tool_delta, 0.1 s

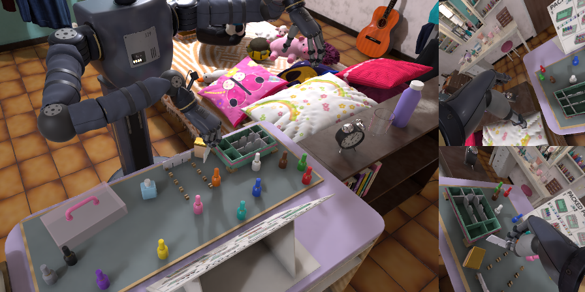R -14 698 768, 2 100 -1, 92 -2 -40, 0, tips 15 40 125, 24 53 126, 7 55 125, -10 42 56, -22 41 51. L 263 492 948, 0 100 0, -67 0 74, 96, tips 15 12 123, 21 -106 124, 4 -106 125, -13 -107 122, -28 -104 102. Base. Camera 831, 2 68 73, 100 -3 0

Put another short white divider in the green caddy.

R524515498499501483500t502510497i498494498m499497498r500500500l500500500 L500500500 B500500500
